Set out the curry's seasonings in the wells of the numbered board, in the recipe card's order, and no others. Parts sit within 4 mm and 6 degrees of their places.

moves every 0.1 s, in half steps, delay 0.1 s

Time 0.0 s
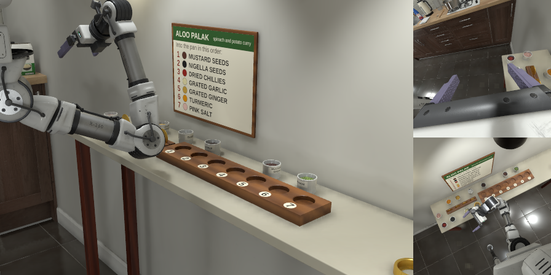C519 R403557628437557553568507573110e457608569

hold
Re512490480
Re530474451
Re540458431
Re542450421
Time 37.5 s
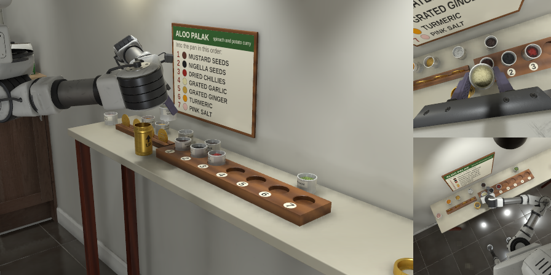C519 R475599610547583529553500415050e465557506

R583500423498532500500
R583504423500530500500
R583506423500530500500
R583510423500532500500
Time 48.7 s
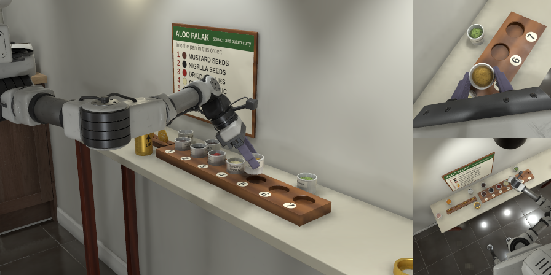C519 R532619549557582493487500401050e449570479

hold
R506510499500500500504
R511522498
R509530498
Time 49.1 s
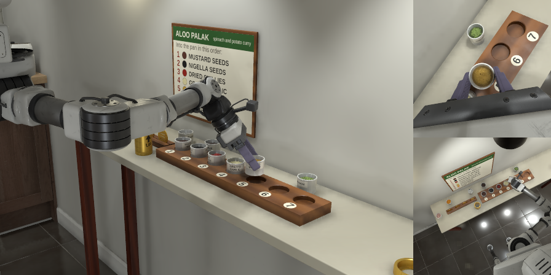C519 R533621549557582493487500401050e450571479

R504530499
R502526500
R500520500
R500510500
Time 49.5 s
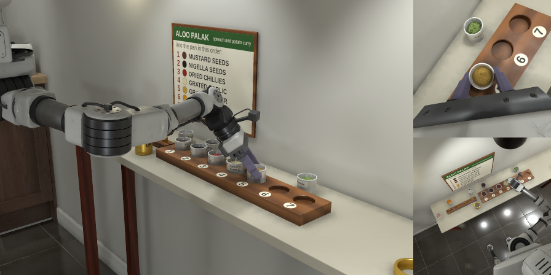C519 R533626549557582493487500401050e450573480

hold
hold
R500500500500500500518
hold
hold
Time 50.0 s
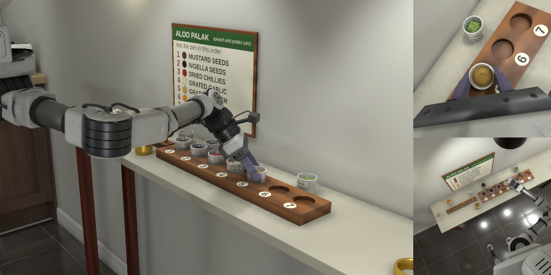C519 R533627549557582493487500401051e450574480

hold
hold
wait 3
R500480500
R497458504
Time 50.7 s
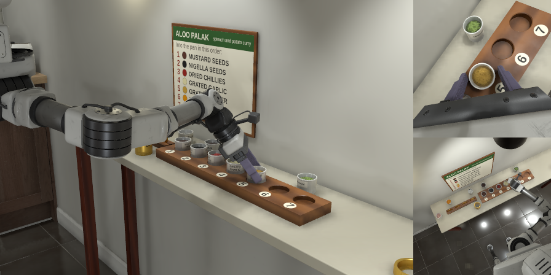C519 R533627549557582493487500401068e450574480

R488440520500496500500
R473440544500490500500
R457458571500482500500
R445482589500478500500
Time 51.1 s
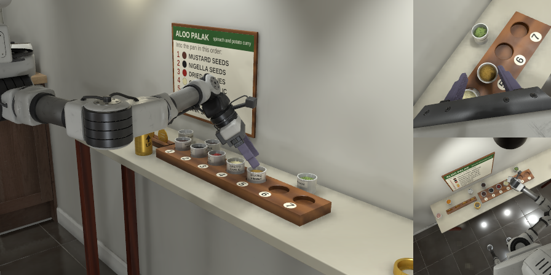C519 R531616554557582495490500400068e451569480

R442496598500476500500
R440500598500476500500
R439502600500476500500e528494542
R439502600500476500500e529494547
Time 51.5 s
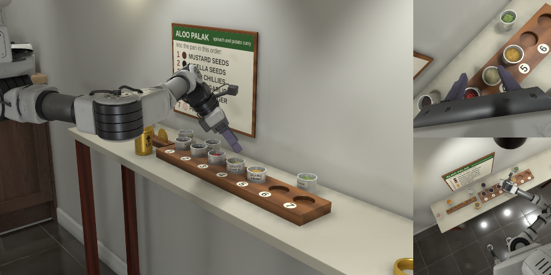C519 R519614574558582504507500400068e455568487

R439500600500474500500e529498549
R440500598500474500500e528498553
R440500598500476500500
R438500598500476500500
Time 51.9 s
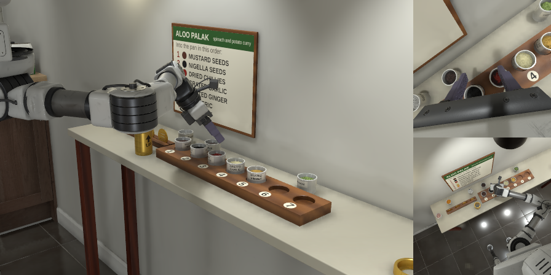C519 R507614595556581515525500403068e462566498

R437500600500476500500
R438500598502476500500
R440500598502476500500
R438500598500476500500
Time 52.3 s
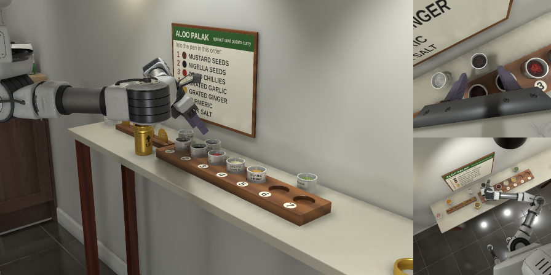C519 R494614616553581524542500409068e468567513

R438500598500474500500
R438500598500474500500
R438500598502476500500
R438500598502476498500
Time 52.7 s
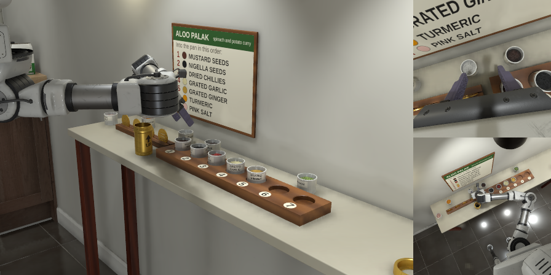C519 R480614640547581534559500420068e471567534

R438500598500476498500
R438500598500476500500
R438502598502476500500
R436504595502476500500
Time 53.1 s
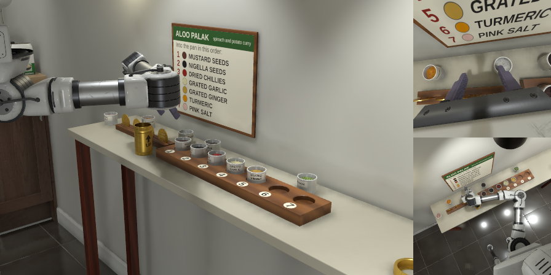C519 R468614661540581542572500431068e470568553

R436506595500474500500
R438508596500474500500
R441512590502478500500
R447518579502480500500
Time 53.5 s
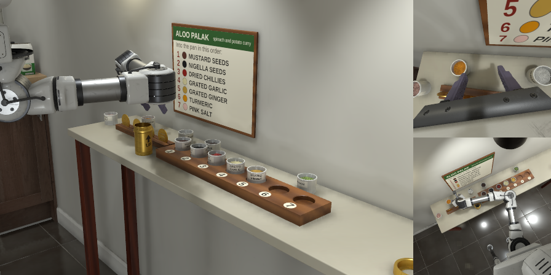C519 R457615679533581548583500444068e467569567

R462524560502484498500
R476524538502490498500
R489516516
hold
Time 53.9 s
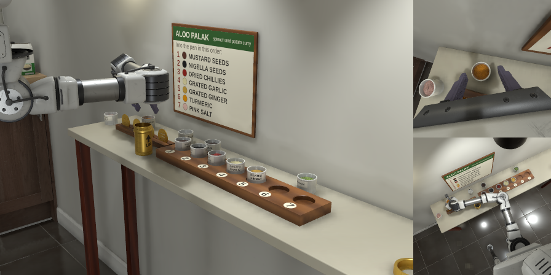C519 R448620692528581552588500453068e463572578

hold
R500500500
R502502502
R504510509
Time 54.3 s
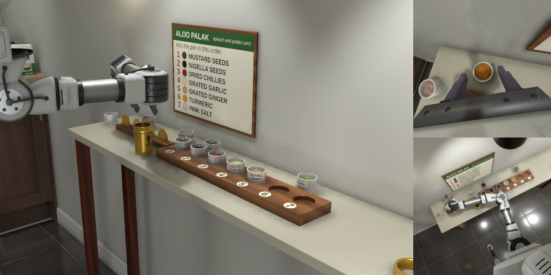C519 R448621693528580553589500454068e462572578

R509522516
R509534516
R506540511
R501536506
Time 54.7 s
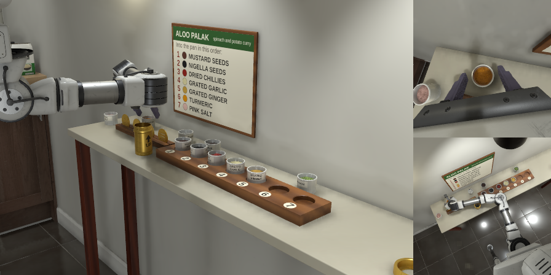C519 R449626696528580553589500454068e461574580

R500528502
R500514500
hold
hold
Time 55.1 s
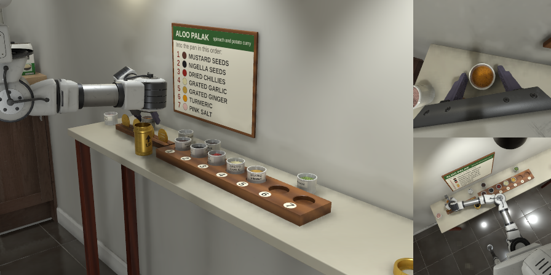C519 R449631696528580553589500454068e461578581

R500500500500500500476
hold
hold
hold
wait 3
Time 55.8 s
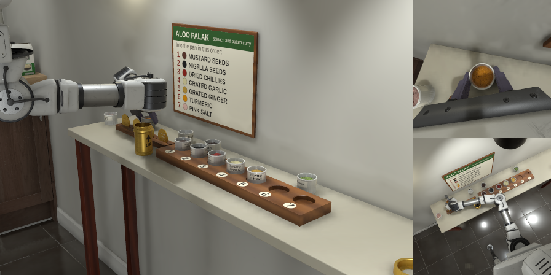C519 R449631696528580553589500454049e461578581

hold
R500496500500500500490
R500478498500500500490e502480500
R503454496500500500490
R509428487500502500500
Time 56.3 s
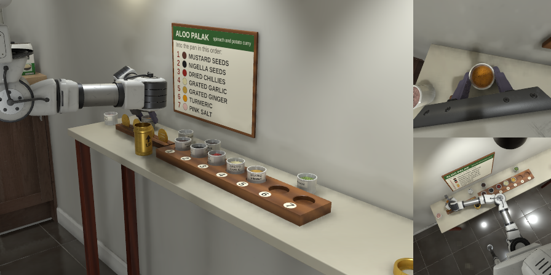C519 R449629696527581553589500454049e461576580

R515416475500506500500
R533422449500512500500
R547438426500516500500
R559462410498520502500
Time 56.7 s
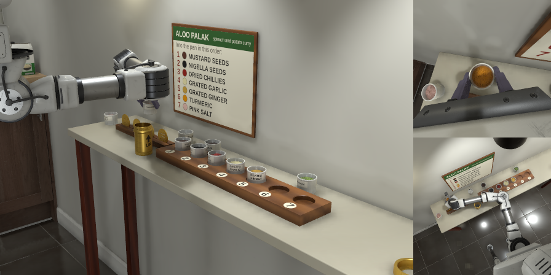C519 R453614690530580551586500450049e464568575

R562484404498522502500
R565496401500522500500
R565500399500522500500
R565500399500522500500
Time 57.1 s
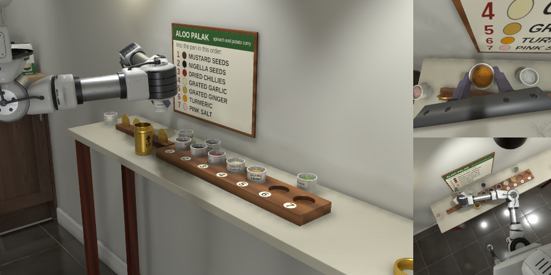C519 R465609670537581546578500437049e469565558

R563502400498522500500
R563502400498522500500
R563500400500522500500
R565500399500522500500
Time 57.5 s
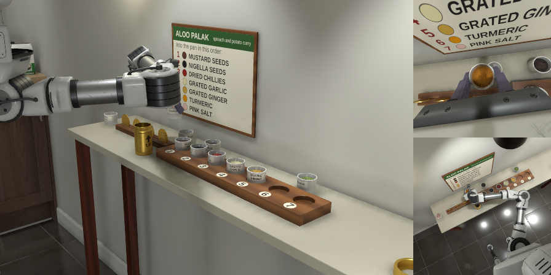C519 R478609649544581540567500426049e471565538

R563500398500522500500
R563500400500522500500
R563500400498522500500e482490417
R563500400498522500500e479492422
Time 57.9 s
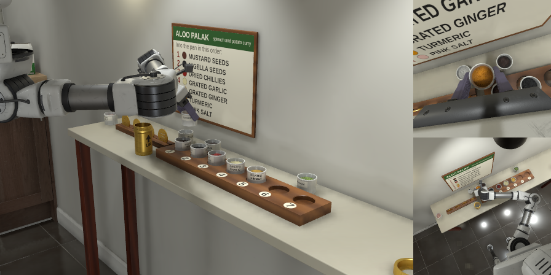C519 R491609627550580533554501416049e469565519

R563498400500522500500
R563498398500524500500
R563500398500524500500
R561500400500522500500
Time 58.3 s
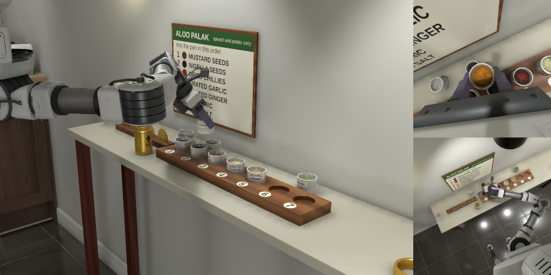C519 R503609605554581524540500408049e464565502

R561500400500522500500
R561500398498522500500
R563500398498522500500
R563500398500522500500
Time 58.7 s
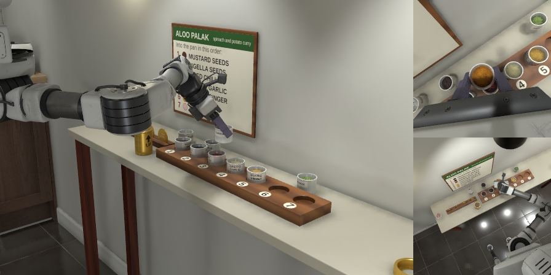C519 R516609584557581514524500403049e457566489

R561500398500522500500
R559498398500522500500
R559498400500522500500
R561502400500522498500
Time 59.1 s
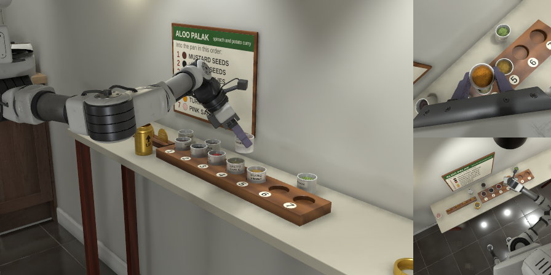C519 R528609562558581505509500400049e451567481

R560506402500522498500
R555520407498520500500
R546532422498518500500
R531542447500512500500e495512493
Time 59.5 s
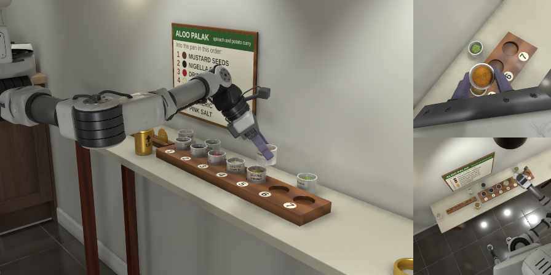C519 R540611541559581496493500400049e447568476

R516542473500506500500
R504526491
hold
hold
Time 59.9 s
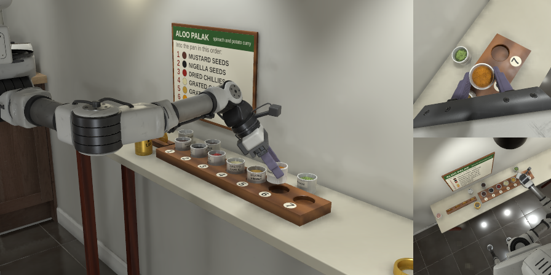C519 R544618533558581492487500401049e446571475

hold
R504508501500500500505
R508516500
R510524500
R506526499
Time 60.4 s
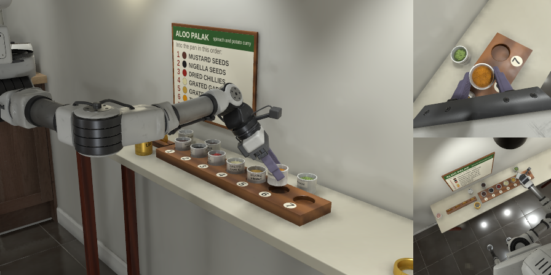C519 R545620533558581492487500401049e446572476

R502524500
R500520500
R500516500
R500512498
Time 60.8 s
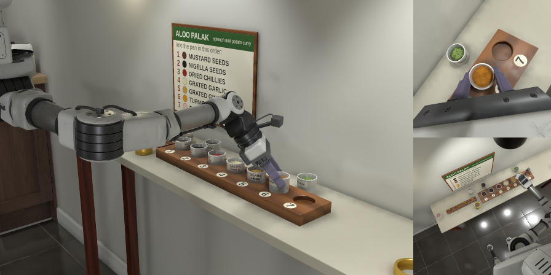C519 R546625533558581492487500401049e447575476

R500506498
R500502500
hold
hold
R500500500500500500519
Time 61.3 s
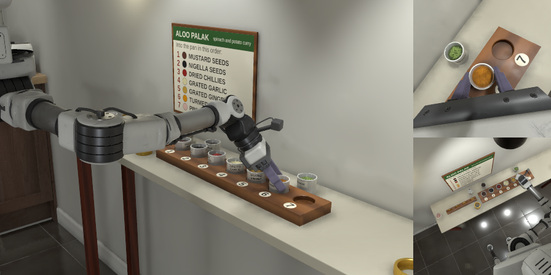C519 R546627533558581492487500401049e447575476

hold
hold
hold
hold
hold
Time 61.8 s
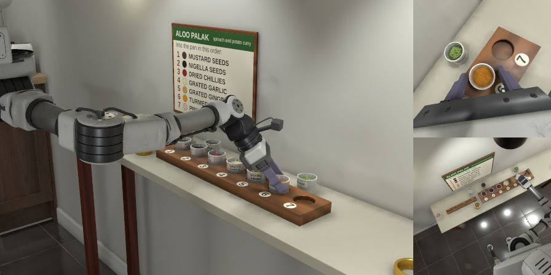C519 R546627533559581492487500401068e447575476

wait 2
R500478500
R497456504
R482440521500496500500
R465440544500490500500
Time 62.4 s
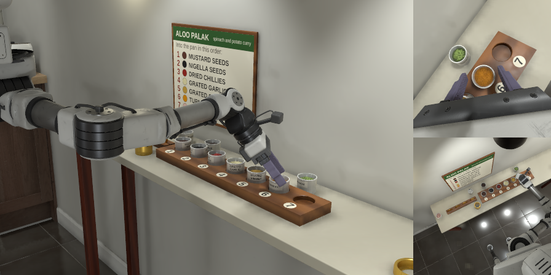C519 R545619535559581493488500401068e446572476

R447458569500482500500
R434482585500478500500
R428498594500478500500
R428502594500478500500
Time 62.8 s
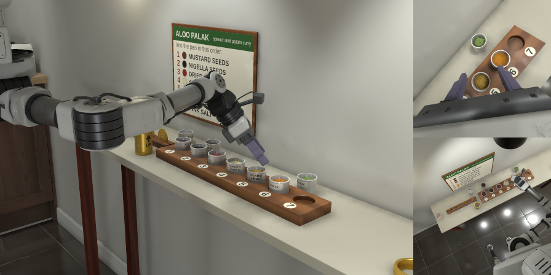C519 R534614549559581500500500400068e447569476

R426502593500476500500
R426502593500476500500
R426500593500478500500
R426500593500478502500
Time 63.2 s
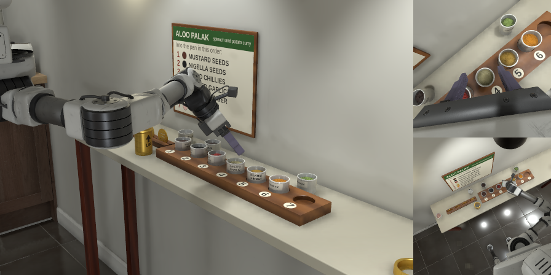C519 R519614569559580510517500401068e450569480

R426500593502476502500
R426500593502476500500
R426500593500476500500
R426502593500478500500e535492560
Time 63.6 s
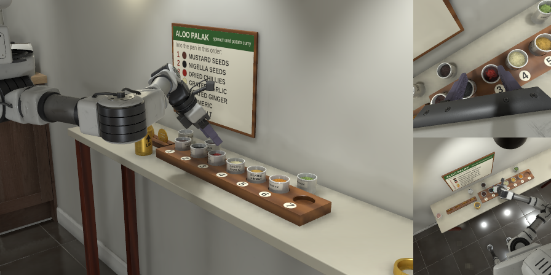C519 R504614589556580520534500406068e456569488

R426500593500478500500
R424500593500476500500
R424502593500476500500
R424500593502476500500
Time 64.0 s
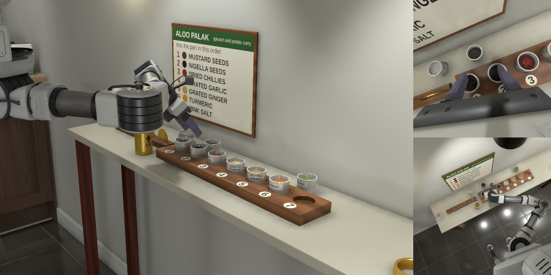C519 R489614609552580529549499413068e464568501

R425500591502478500500
R425500591500478500500
R424500593500476500500
R424500593500476500500
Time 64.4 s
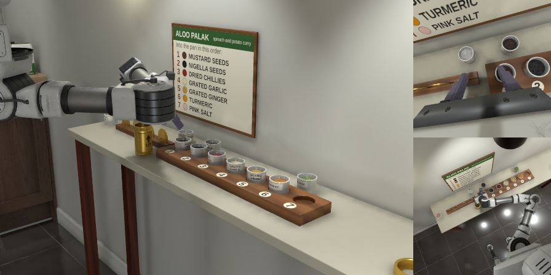C519 R473614629547580537563499422068e469568519

R425500591500476500500
R425500591502478500500e501494596
R424500593502478500500
R424500593500476500500
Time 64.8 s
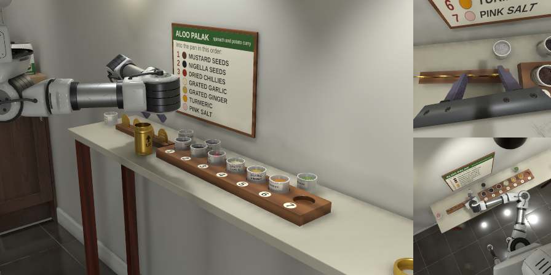C519 R456614652539580545576500435068e471568544

R425498591500476500500
R423500589502476500500
R423500591502478500500
R425500591500478500500
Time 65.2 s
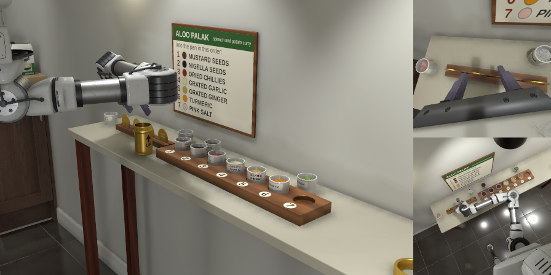C519 R442614669531580551585500447068e469568559

R425498591500476500500
R423498591502476500500
R423500591502478500500
R425502589502478500500
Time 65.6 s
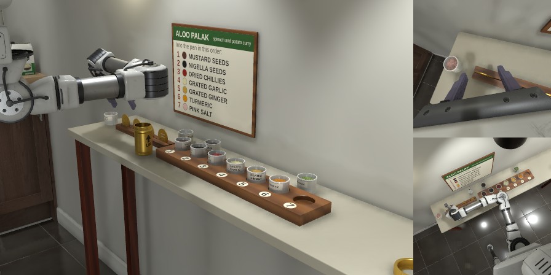C519 R424614691522580556593500464068e460569583

R430508584500478500500
R436516573500480500500
R455530550502486500500
R478536528502492500500
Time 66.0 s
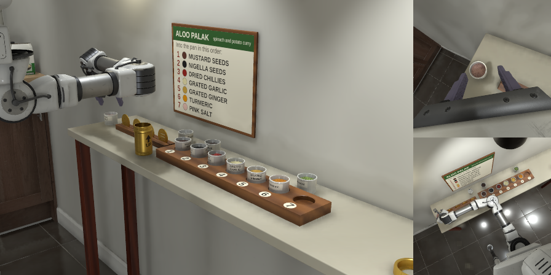C519 R412616706514580558597500476068e452570595

R494526511
hold
hold
hold
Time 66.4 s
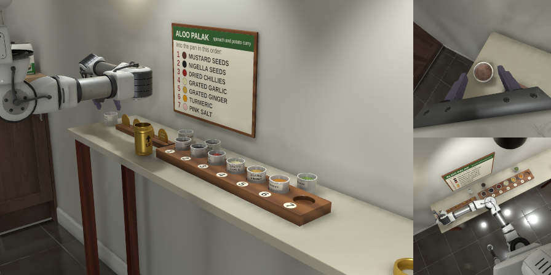C519 R411621708513580559598500479068e450573597

R504510509
R505522517
R505534517
R502540511
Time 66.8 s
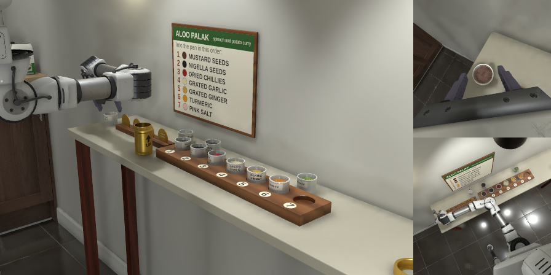C519 R412624710513580559598500478068e449574598

R501536504
R500528502
R500514500
hold
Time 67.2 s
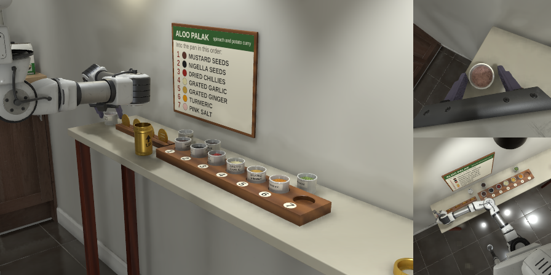C519 R412631711513580559598500479068e448578599

hold
hold
R500500500500500500476
hold
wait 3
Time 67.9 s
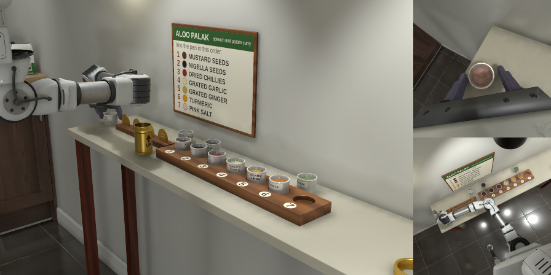C519 R412631711513580559598500478062e448578599

hold
hold
R500500500500500500493
R500490500500500500490
R500470500
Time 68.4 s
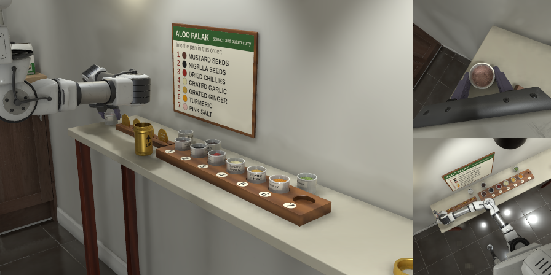C519 R412631711513580559598500478050e448578599

R505444495500502500500
R513422486500504500500
R527416469500508500500
R544426445500512500500e538452454
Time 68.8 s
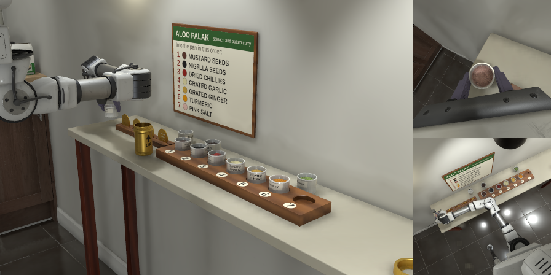C519 R414618709514580558597500477050e451571596

R559448428500516500500
R567472418500518500500
R571490412498520500500
R573498411498520500500
